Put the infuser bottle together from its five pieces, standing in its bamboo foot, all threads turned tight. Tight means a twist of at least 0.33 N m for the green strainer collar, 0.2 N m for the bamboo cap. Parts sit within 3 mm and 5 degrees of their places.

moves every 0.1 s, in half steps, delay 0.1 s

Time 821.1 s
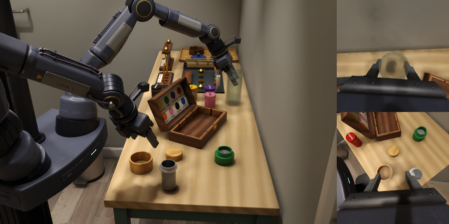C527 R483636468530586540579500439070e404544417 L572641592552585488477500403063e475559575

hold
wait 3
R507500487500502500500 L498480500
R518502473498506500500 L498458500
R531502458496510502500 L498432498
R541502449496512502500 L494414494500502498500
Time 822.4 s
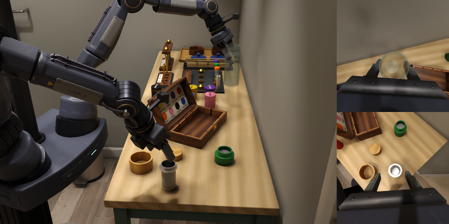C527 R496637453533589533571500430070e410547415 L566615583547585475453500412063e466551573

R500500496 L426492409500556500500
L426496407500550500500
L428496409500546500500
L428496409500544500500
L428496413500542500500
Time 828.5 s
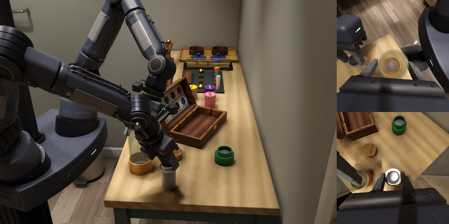C527 R501647456532589533571500430041e420551416 L476640476466585460424500565085e463545555

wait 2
R498480500e492498495 L505484508
R498456500 L511464517
R494430502500498500500 L520444527
R491412509500494500500 L528430534500502500505
R489398511500490500500 L543424539504510496500
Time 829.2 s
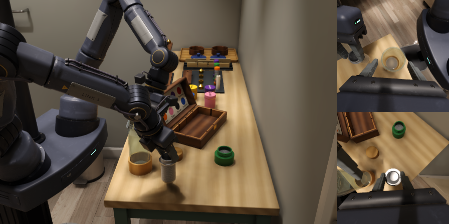C527 R500639456532589533571500430041e415549416 L478633479466585460424500565085e459543558

R487392513500488500500 L559434540509522487500
R487390511500488500500 L580470533518546475500
R487394511500488500500 L598508523526566462500
R489408511500490500500e484494503 L605536513525576452500
R489422509500492500500 L607550509520582445500
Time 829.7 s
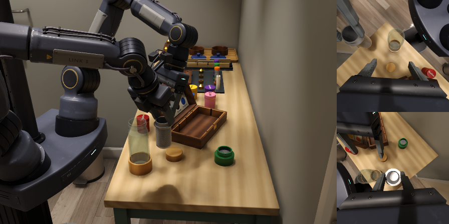C527 R497610459529589536578500437041e405543420 L497622488472594480448502586090e462544555

R492446505500494500500 L603558505512582441500e530520476
R494462506500496500500 L598562501506580441500
R496480504 L596566500502580440500
L588562496500576444500
L574558493499568450500
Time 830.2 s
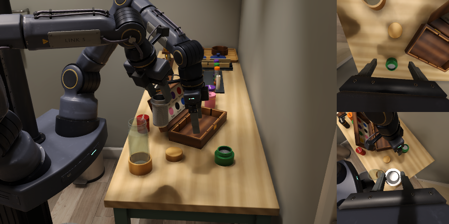C527 R496597460527589537581500441041e404542420 L525637490518598496522500598090e470549549

L558548492495556458500
L538534493496542470500
L522522495497528482500
L510512495497514490500
hold
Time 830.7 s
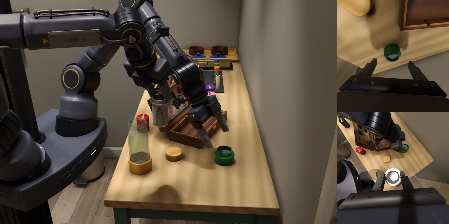C527 R496597460527589537581500441041e404542420 L540648488544587479562488578090e474552551

hold
L496498500
hold
hold
hold
R485500513 L502500500505500508500
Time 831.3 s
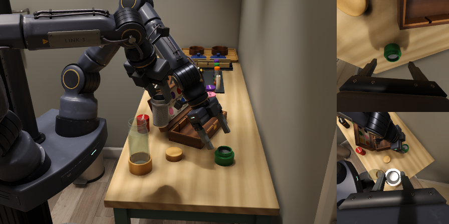C527 R496597460527589537581500441041e404542420 L540649488545587478563487577090e474552550

R470500528 L506502500509500517500
R455502543 L508506497514500529500
R445504552 L510508495519500537500
R444504554 L510508493519500539500
R443504552 L510510493519500539500
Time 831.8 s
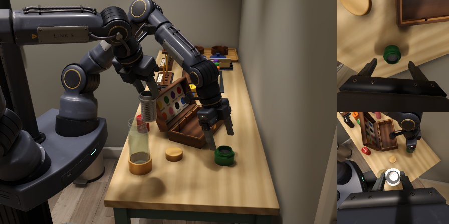C527 R486598470527589537581500441041e397540422 L543651487523597489565493576090e482559549

R455514541 L506526496516500533500
R472522526 L504544498514500525490
R485524513 L502552500
R492522505 L500550500
R496528502 L498538502500500500500e514524501
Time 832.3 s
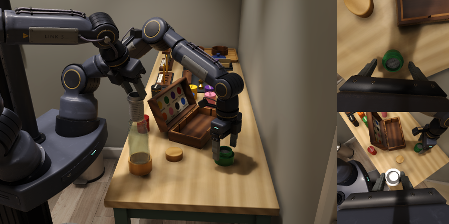C527 R478603478527589537581500441041e391538424 L545661486500600500566500575088e492574538

R498536500 L498524502
R500544500 L498512502
R498550500
R496552500 L498498500
R498546500
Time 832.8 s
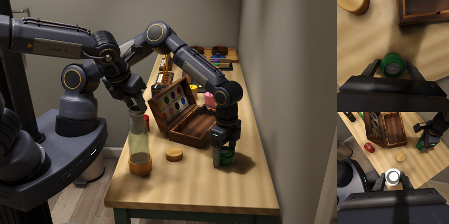C527 R478615478527589537581500441041e394539424 L545666486500600500566500575080e494578539

R498534500
R498520500
hold
hold
hold
